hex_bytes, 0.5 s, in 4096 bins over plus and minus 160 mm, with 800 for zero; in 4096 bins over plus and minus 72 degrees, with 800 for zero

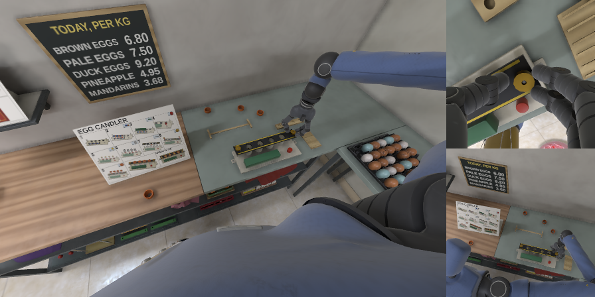R 375 694 577, 0 100 -1, 97 0 -26, 28, tips 0 -26 176, 15 24 178, -15 24 178. Base. Head -14 56. Camera 791, 0 83 55, 100 0 0

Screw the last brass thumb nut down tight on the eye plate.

7F08028067FD8005DBEC880085E7D98007BA7DF8007C37E8800800800800800
